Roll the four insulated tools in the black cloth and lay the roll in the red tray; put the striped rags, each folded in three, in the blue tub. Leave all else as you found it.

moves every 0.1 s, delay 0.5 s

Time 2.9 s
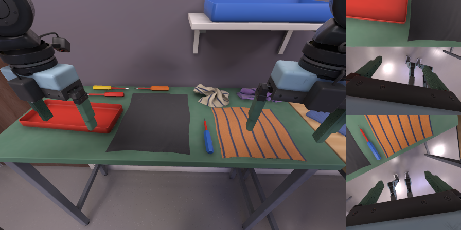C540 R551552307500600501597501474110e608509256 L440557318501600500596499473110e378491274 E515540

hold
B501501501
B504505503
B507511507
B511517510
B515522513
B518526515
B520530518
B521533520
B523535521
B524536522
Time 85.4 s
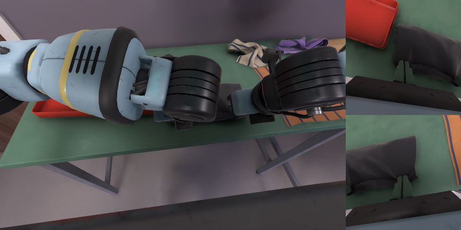C556 R541586317495590542599500511002e619520287 L501586313495590543599500511002e427535298 E493556

hold
R500500500
R500500500499500500510 L499500500500500500510
R501500500499500500504 L499500500500500500504
R501500500500500500505 L499500500500500500506
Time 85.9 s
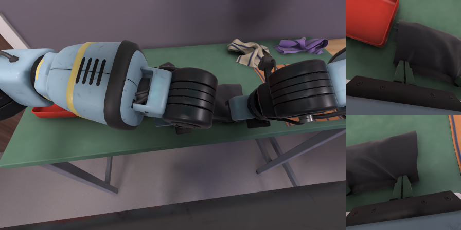C556 R541590317495590542599500511002e619522288 L500589313495590543599500511002e427538298 E493556

R502500500 L498500499
R503500500500500500509 L497500499500500500506
R503500500 L497500499
R503500498498500500504 L498500498499500500505
R503500495496500499500 L498501495497500499500
R503500494495500499500e501494498 L499501492495500499500
R502500492494500499500 L500500491494500499500
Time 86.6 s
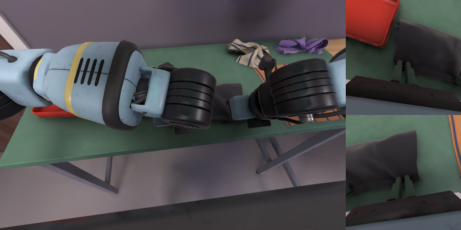C556 R541590317495591542599500511010e619523287 L500589313495590543599500511009e426538298 E493556

R502500492494500499503 L500499493495500500500
R501500495495500499500 L500500495496500500500
R501501497 L500501497497500500503e499498500
R500501498499500500500
hold
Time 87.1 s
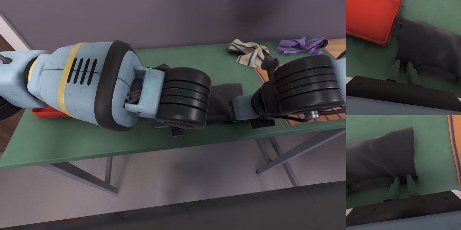C556 R543589316496593537599500511019e620522286 L498590310496592540599500511020e424539298 E493556

R500500500
hold
hold
hold
R501494500498502500503 L500494499499502500500
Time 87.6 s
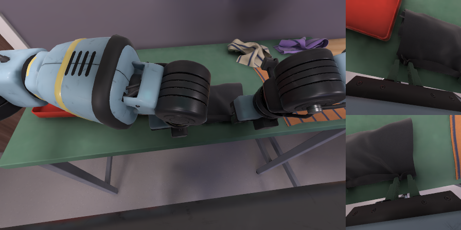C556 R543590313497595531599500511022e620521286 L498590308496594534599500511023e424538298 E493556

R501488500496504501507 L500488498497505500507
R501482500495508502500 L499482498495508501500
R502479500494511502506 L498479500493511502507
R502481503493513503500 L498481503494513502500
R500487506494514504506 L499487506496515501506
R500491508495515504500 L499491507497515501500
R501493508496515503506 L499493508497515501506
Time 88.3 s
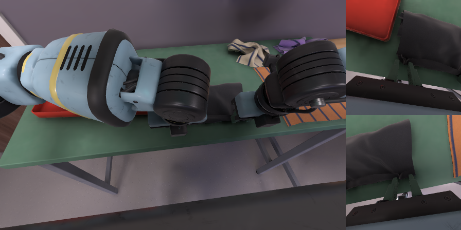C556 R544587313497596528600501508029e620520285 L498587308497595532600501508028e423537298 E493556

R500494508496515503500e498496501 L499494509498515501500
R500495509497515504506e498495500 L499495509498516501506
R500495509497515504500 L498495509498516500500
R500495509497515504506 L499495509499515500506
R500496509497515504500 L499496509499515500500
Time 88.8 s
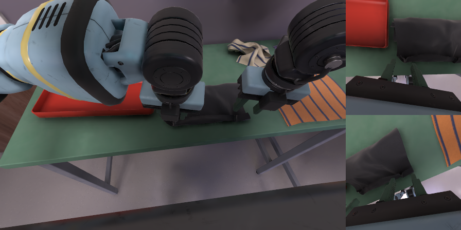C556 R544579315496598518598507483041e621517284 L498579309501597524598504483041e421533297 E493556

R500496510497515504506 L499496509499516501506
R500496510496515503500 L499497510498516501500
R499497509496515503506 L499497510498515500506e497496499
R499497509497515504500 L499497510499515500500e497496499
R499497510497515504505 L500497510499516500505
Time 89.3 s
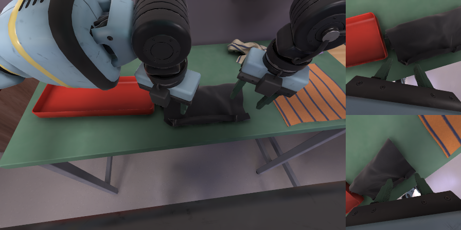C556 R545576320494599513589512456059e620516285 L497576314506598520589504455059e418533297 E493556

R499498510496515503500 L501498509499516500500
R498499510496515503505 L500499510499515500505
R498499510497515503500 L500499510499515500500
R497500511497515502505 L502500510499515500505
R496501511496515502500e492497506 L503501511499515500500
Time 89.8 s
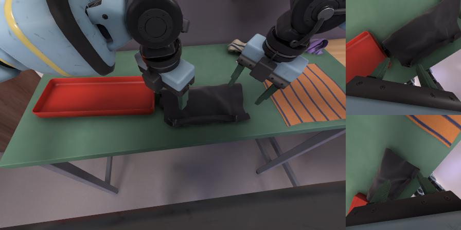C556 R544574325490599509572514432071e619516285 L497574320510598515572503431071e417532296 E493556

R495502511495515502504e492497506 L503503511499515500504
R493504511495515502500e490499508 L504505511499516500500
R492505512495515502503 L505505512500515499504
R492506512495514501500 L505506512500514499500
R492505511495513501500 L505506511500513499500
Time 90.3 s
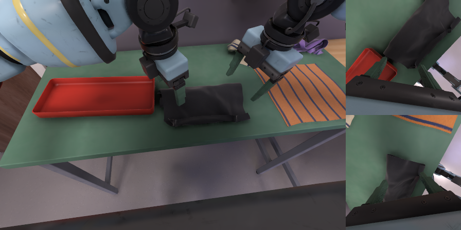C556 R543573331486599506549512414086e617517288 L497573325514599510549502413086e418533297 E493556

R494504508497511501500 L504505508499511499500
R496503506498507500500 L502502505500507500500
R498502502499503500500 L501501502500503500500
R499500501500501500503
R500500500 L500500501500500500500
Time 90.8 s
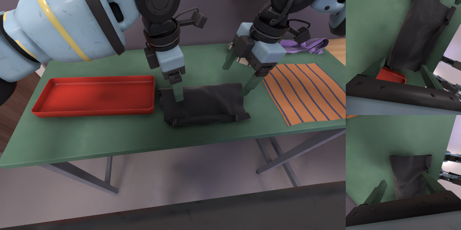C556 R540575337484599500523504403093e612516292 L500575331516599504523501403094e422535297 E493556

hold
L500500500
hold
hold
R500502500 L500502500
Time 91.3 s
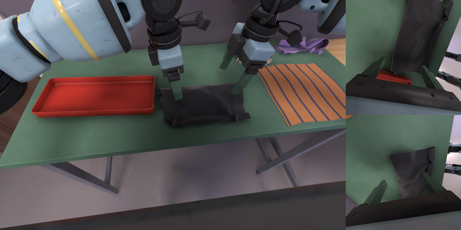C556 R538576339483599498511500401094e609516294 L501576334517598502511500401094e424536298 E493556

R500505499500500500497 L501505500
R500509498 L501509500
R499512498 L501512500
R499513498 L501514500
R499513498 L502514500e501504500
R499514498 L502514500
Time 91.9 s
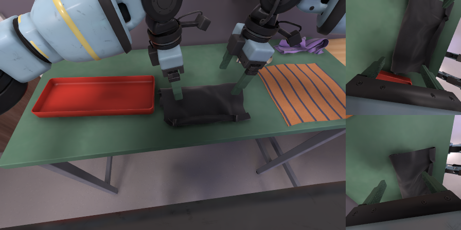C556 R538577339483599498511500401095e609516294 L501577334517598502511500401094e424536298 E493556

R499514498 L501513500
R499514499 L501514500
R500513499 L501512500
R500510500 L500510500
R500506500 L500506500
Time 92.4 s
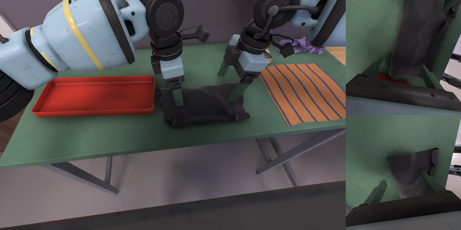C556 R537584338483599498511500401093e609519295 L502584334517598502511500401094e425540298 E493556

R500503500 L500503500
Re499497500
hold
hold
hold
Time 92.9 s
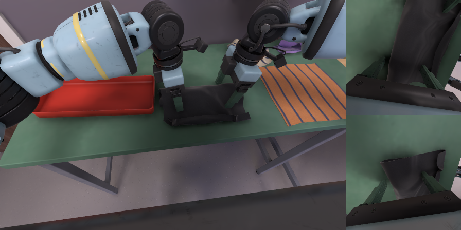C556 R537590338483599498511500401093e609522296 L502590334517598502511500401094e425543298 E493556

R500500500500500500495 L500500500500500500495
hold
L500500500500500500495
hold
L500500500500500500496
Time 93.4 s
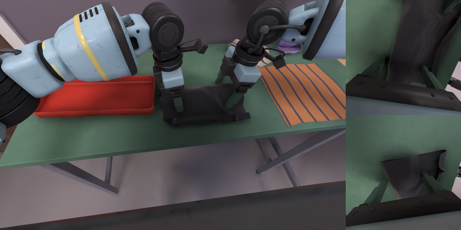C556 R537591338483599498511500401093e609522296 L502591334517598502511500401094e425544298 E493556

R500500500500500500495
hold
R500500500500500500497
R500500500500500500495 L500500500500500500495
R500500500500500500495
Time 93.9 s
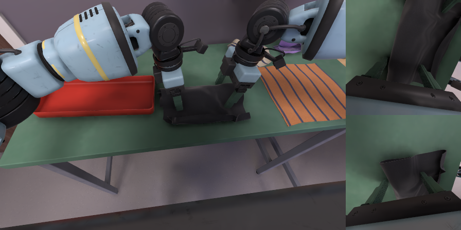C556 R537591338483599498511500401088e609522296 L502591334517598502511500401079e425544297 E493556

R500500500500500500495 L500500500500500500496
R500500500500500500495
L500500500500500500497
hold
R500500500500500500495 L500500500500500500495
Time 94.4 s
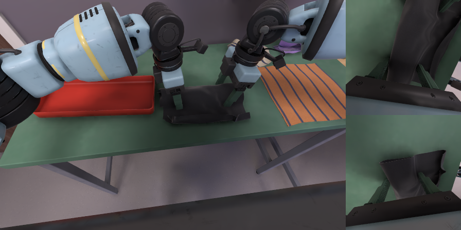C556 R537591338483599498511500401075e609522296 L502591334517598502511500401075e425544297 E493556

hold
R500500500500500500495 L500500500500500500497
hold
L500500500500500500497
hold
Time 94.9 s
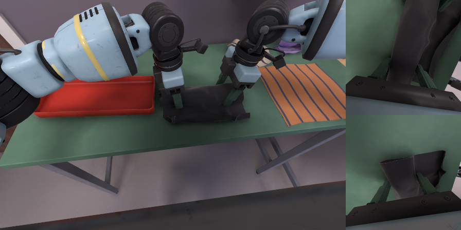C556 R537591338483599499511500401066e609522296 L502590334517598502511500401064e425544298 E493556

R500500500500500500495 L500500500500500500495
hold
R500500500500500500495 L500500500500500500497
hold
R500501500500500500497 L500500500500500500497
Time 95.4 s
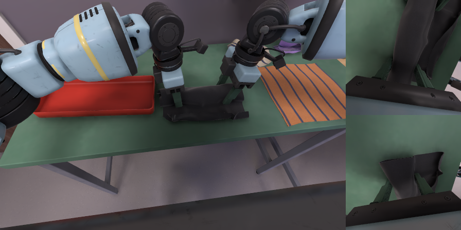C556 R537591338483599499511500401060e609522296 L502590334517598502511500401058e425543297 E493556

hold
hold
R500501500500500500495 L499500501500500500495
hold
R500501501500500500495 L500500501500499500495
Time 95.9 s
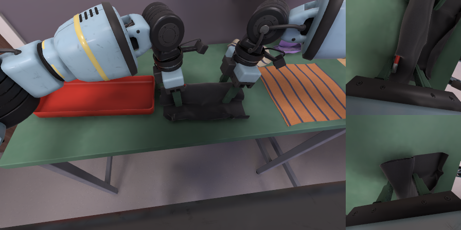C556 R537591338483599498511500401049e609522296 L502590334517598502511500401048e425543298 E493556

hold
L500500501500499500495
hold
hold
hold
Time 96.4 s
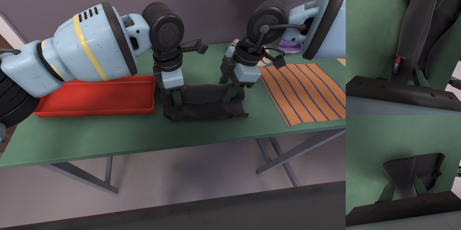C556 R537590338483598498511500401045e609522296 L502590334517599502510500401045e425543298 E493556

hold
hold
hold
hold
hold
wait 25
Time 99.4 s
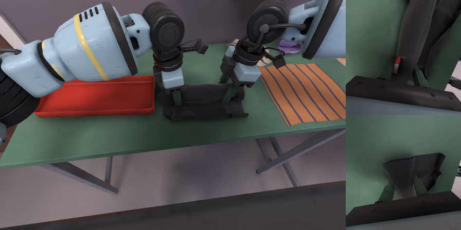C556 R537590338483598498511500401045e609522296 L502590334517599502511500401045e425543298 E493556

hold
hold
hold
hold
hold
hold
hold
hold
hold
R500501499500499500505
hold
hold
R500501500
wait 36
R500498500 L500497501
R500493500 L500492501
R500486499 L500486501
R499481499 L500481500
R497479499 L498478500
R495478500 L495478501
